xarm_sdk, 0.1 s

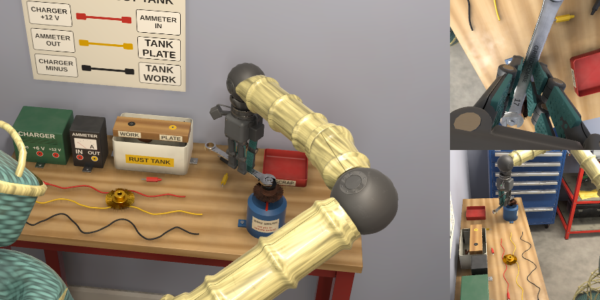R 720 -314 947, 1 0 -100, 88 -47 1, 18. Camera -654 -541 2111, 76 15 -63, 22 -98 3
arm.set_servo_cartesian([720.3, -314.1, 946.9, 179.6, -0.4, 61.8])
arm.set_gripper_position(138)

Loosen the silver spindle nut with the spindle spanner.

arm.set_servo_cartesian([699.5, -308.2, 947.5, 180.1, -0.4, 76.8])
arm.set_gripper_position(0)
